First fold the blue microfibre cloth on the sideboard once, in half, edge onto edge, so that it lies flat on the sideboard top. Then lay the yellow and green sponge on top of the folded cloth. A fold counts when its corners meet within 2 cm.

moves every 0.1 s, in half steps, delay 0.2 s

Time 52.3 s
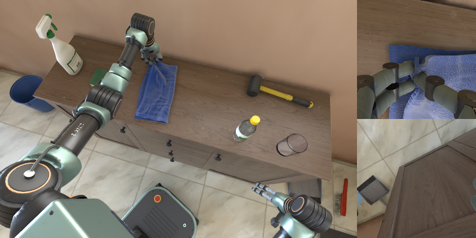C568 R591698244506599511424497565126t500425646i512574647m488574647e542673181 L468682400502599513599500483000t500506643i512491646m488491645e439635319

L486524501
L488520501
L490512500t500490494i500510495m500510495
L492500500t500501500i500502499m500501499
L491480498t500514502i500490501m500490501
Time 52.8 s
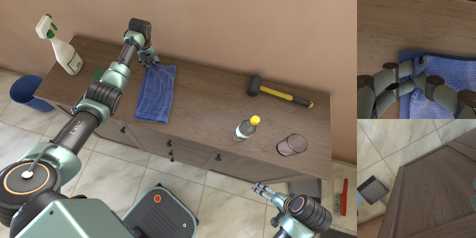C568 R591698244506599511424497565126t500425646i512574647m488574647e542673181 L464690402502599510599500483000t500506643i512491646m488491645e439633320

L490462494t500511503i500494501m500493501
L484446491502500500500t500518503i500485501m500485502
L477434487504500499500t500506501i500495500m500495501
L467426481508500498500t500509500i500491500m500491500
L458426476512500497500t500502500i500497500m500497500
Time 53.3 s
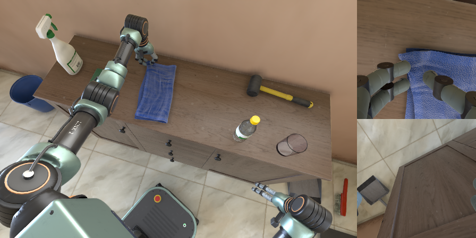C568 R591698244506599511424497565126t500425646i512574647m488574647e542673181 L461684402502599511599500483018t500518645i512484647m488483646e436633320

L453428473516500497500t500507500i500493500m500493500
L455436473514500499500t500503500i500497500m500497500
L466452477510500500500t500507500i500493500m500493500
L480466484508500498500
L492482492
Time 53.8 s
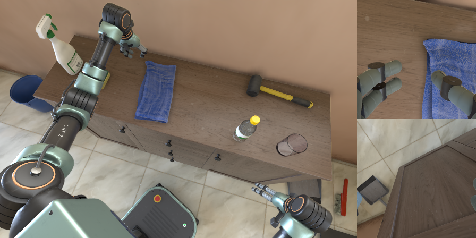C568 R591698244506599511424497565126t500425646i512574647m488574647e542673181 L450666397504597523599500483036t500527646i512474647m488474647e416638317

hold
hold
hold
L485502495498502500500t500504500i500496500m500496500
L468510493494504501500t500512500i500488500m500488500
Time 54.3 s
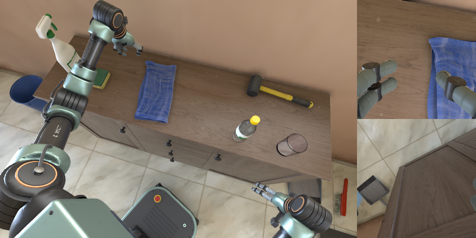C568 R591698244506599511424497565126t500425646i512574647m488574647e543673181 L447661395504597526599500483046t500532646i512469647m488469647e410637316

L446518489490504502500t500520500i500480500m500480500
L431524486488504503500
L418528483488506503500
L414530482486508503500
L410530481484508503500
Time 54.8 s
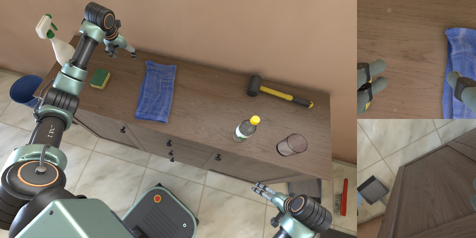C568 R591698244506599511424497565126t500425646i512574647m488574647e542673181 L436665393503598519598501480078t500548646i512453647m488453647e402634314

L414530482485506505500
L418528483487506505500m500499500
L431524486488506503500i500499500
L450516488490504502500
L467510491494502501500
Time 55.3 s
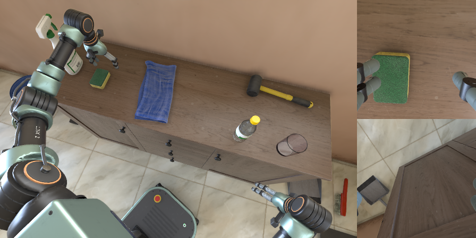C568 R591698244506599511424497565126t500425646i512574647m488574647e543673181 L413674389501600506596501474086t500552646i512449647m488449647e388627311

L484504493
L495498495500500502500
hold
hold
L502498498
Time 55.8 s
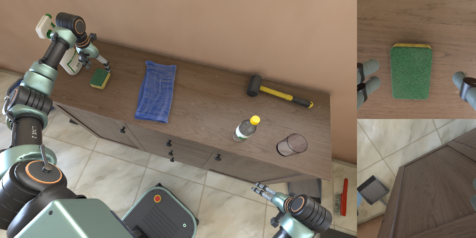C568 R591698244506599511424497565126t500425646i512574647m488574647e543673181 L405678388500600501596501472087t500552646i512449647m488449647e386626310

hold
L496504493
L493514485
L487526480500498500500
L485538477
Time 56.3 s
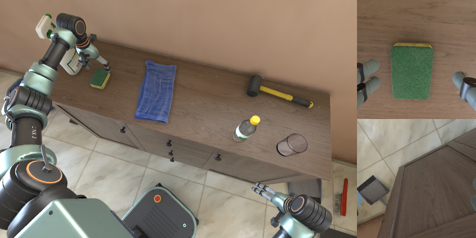C568 R591698245506599511424497565126t500425646i512574647m488574647e543673181 L404679387499600501596501472087t500552646i512449647m488449647e386626310

L487542480500498500500
L495538487
L499532494
L501528496
L502518498
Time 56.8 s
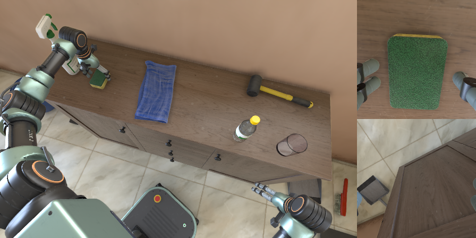C568 R591698244506599511424497565126t500425646i512574647m488574647e543673181 L402689384499600501596501473087t500552646i512449647m488449647e381626306

hold
hold
L499496496
Lt500492500i500508500m500508500
Lt500488500i500511500m500511500
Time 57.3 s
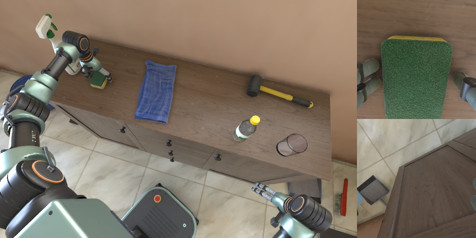C568 R591698244506599511424497565126t500425646i512574647m488574647e543673181 L402693384499600501596501473087t500552646i512449647m488449647e383629306

Li500511500m500511500
Lt500493500i500512500m500511500
Lt500496500i500512500m500512500
Lt500497500i500510500
Lt500490500i500505500m500505500
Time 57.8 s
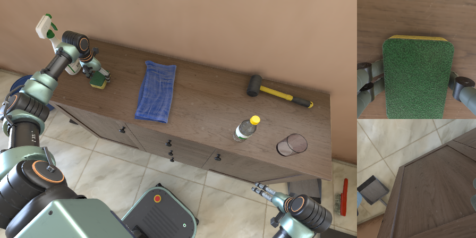C568 R591698244506599511424497565126t500425646i512574647m488574647e543673181 L402693383499600501596501473063t500541646i512461647m488461647e383629306

Lt500498499i500502499m500502499
Lt500493499i500505499m500505499
Lt500490498i500510498m500510498
L500488498t500487498i500511498m500511498
L500474498
L505458497t500489498i500509498m500509498
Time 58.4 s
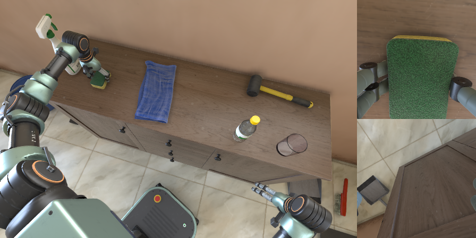C568 R591698244506599511424497565126t500425646i512574647m488574647e543673181 L402693384499600501596501473053t500538645i512468646m488468647e383629306

L515448493i500509499m500509499
L530448489i500508499m500508499
L546452486t500494499i500506499m500506499
L550460487t500496500i500504500m500504500
L541472489t500497500i500503500m500503500
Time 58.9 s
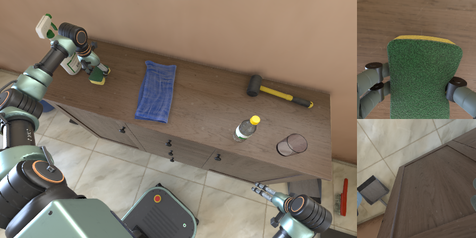C568 R591698244506599511424497565126t500425646i512574647m488574647e543673181 L405683383499600501596501473041t500531645i512474646m488474646e380624307

L525484490t500498500i500502500m500502500
L509490494t500498500m500502500
Lt500498500i500502500
Lt500498500m500502500
hold
